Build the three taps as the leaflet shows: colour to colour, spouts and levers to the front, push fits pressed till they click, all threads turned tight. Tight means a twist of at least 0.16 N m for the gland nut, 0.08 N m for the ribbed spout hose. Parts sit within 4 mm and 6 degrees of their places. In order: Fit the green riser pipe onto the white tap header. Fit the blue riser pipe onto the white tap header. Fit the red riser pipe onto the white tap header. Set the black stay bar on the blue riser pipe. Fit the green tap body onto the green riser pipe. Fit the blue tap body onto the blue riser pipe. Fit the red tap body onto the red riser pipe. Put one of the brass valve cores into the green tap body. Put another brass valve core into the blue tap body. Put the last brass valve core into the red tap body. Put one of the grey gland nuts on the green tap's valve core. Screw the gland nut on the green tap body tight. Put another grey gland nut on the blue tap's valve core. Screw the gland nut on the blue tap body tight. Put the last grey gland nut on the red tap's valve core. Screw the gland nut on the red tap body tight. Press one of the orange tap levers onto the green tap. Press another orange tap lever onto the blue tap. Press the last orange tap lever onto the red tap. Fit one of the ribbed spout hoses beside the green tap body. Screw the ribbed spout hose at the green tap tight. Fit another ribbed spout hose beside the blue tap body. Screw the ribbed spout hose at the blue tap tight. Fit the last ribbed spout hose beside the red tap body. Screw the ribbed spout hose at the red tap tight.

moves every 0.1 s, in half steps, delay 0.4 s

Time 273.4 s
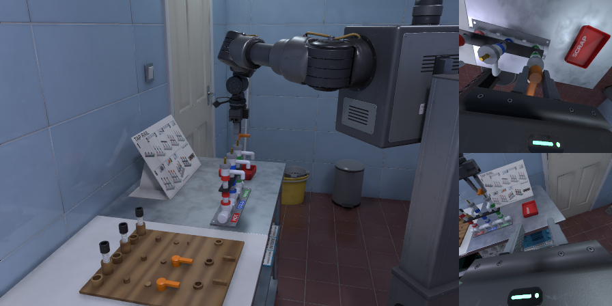C519 R614599634414535537539500592048e722537594 L506609602500600500522500598027e505519544

L500512500
L500512498
L500512498
L498514498
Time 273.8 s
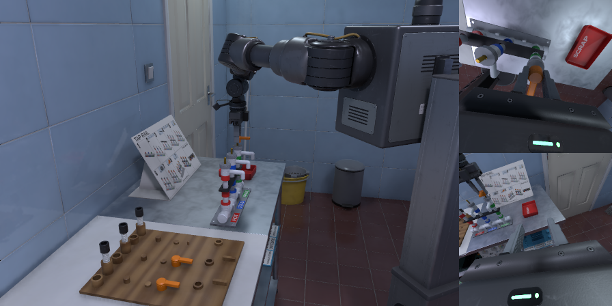C519 R614599634414535537539500592048e722537594 L506612602500600500522500598027e505521545

L498518500
L498524500500500500500
L500528500
L498532500
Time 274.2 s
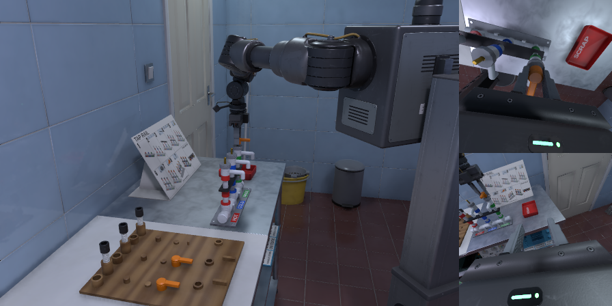C519 R614599634414534537539500592048e722537594 L506613602500600500522500598027e505522545

L498536500
L498542500
L495504503
L498504502
